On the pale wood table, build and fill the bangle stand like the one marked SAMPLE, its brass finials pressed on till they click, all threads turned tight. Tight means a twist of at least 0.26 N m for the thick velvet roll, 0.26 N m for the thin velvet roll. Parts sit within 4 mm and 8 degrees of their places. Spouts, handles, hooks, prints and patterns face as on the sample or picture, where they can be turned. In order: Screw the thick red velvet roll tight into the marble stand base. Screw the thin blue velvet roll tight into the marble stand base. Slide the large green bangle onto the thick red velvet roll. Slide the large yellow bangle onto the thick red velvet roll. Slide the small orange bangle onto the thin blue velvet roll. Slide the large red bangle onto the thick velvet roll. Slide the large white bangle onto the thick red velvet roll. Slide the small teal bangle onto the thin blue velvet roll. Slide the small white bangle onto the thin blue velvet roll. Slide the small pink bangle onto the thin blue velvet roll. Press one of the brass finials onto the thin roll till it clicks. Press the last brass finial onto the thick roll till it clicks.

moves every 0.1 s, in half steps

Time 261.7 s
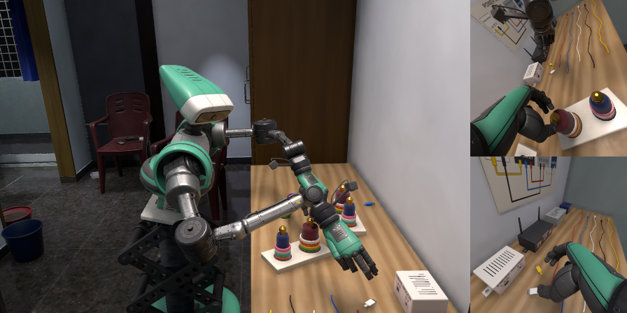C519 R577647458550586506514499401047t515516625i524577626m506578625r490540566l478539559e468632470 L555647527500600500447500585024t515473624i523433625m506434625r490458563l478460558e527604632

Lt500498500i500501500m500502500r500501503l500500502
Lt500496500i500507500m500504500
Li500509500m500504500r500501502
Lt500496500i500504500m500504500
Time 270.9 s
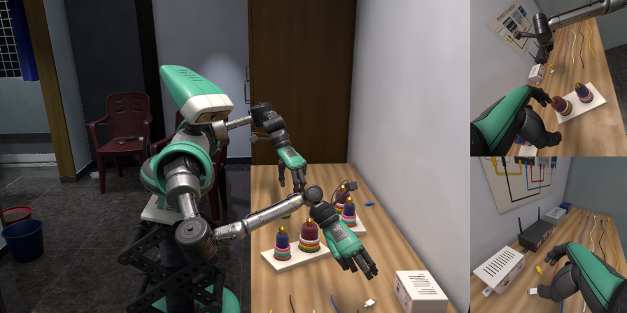C519 R577647458550586506514499401047t515516625i524577626m506578625r490540566l478539559e468632470 L541629545501600500447500585062t515492624i524415626m507415625r490459566l478461559e526590651

done
